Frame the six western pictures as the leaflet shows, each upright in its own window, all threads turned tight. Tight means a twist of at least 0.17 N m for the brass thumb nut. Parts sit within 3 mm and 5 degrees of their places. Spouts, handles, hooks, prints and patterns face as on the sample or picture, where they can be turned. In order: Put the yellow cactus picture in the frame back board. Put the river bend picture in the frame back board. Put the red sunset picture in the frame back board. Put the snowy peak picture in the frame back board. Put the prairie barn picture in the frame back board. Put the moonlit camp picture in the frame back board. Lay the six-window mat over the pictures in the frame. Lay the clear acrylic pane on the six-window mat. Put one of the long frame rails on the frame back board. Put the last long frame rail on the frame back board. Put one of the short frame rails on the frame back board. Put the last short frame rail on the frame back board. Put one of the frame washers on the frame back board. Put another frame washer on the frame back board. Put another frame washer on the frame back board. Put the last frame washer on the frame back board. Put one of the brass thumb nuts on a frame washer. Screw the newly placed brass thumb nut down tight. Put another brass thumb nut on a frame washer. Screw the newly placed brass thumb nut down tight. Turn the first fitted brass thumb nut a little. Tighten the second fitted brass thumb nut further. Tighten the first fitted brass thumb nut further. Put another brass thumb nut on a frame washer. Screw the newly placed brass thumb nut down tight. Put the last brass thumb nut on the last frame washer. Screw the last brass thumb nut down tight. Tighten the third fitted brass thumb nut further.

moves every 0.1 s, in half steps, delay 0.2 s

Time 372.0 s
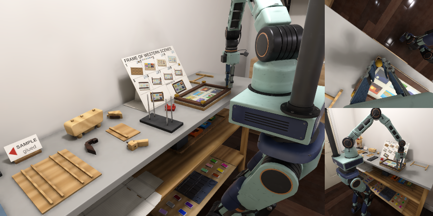C524 R593602551500600499516499401023e586469492

R500500498500566500500
R500500498500574500500
R500500498500568500500
R500500498500554498510
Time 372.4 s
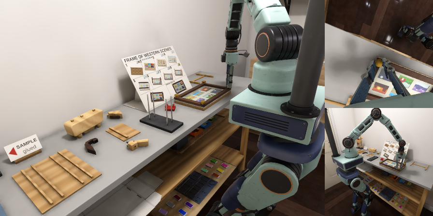C524 R593602551500600498486498401025e583469492

R500500498500532500510
hold
hold
R500498500
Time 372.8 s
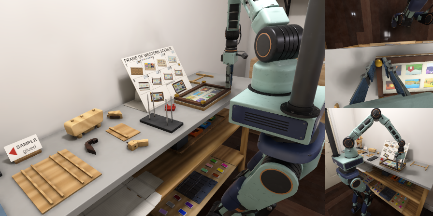C524 R593602551500600498449498414034e578470492

R500488500
R498478502500502498500
R481472516500512498500
R460472534500524500500
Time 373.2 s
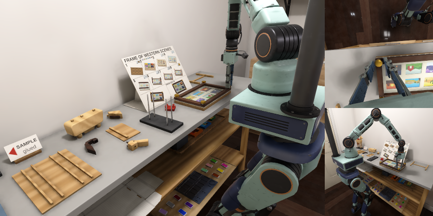C524 R593601551499600498448498414034e578469491

R437478555500538500500
R424486570500550500500
R411496578500556500500
R415502575500554500500e457564531
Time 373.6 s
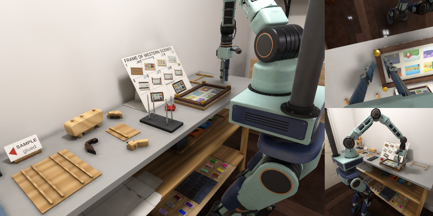C524 R586596558500600499434499425034e572471491

R428508561500546500500e471560528
R444512549500538500500
R462510534502524500500
R476506521502514502500
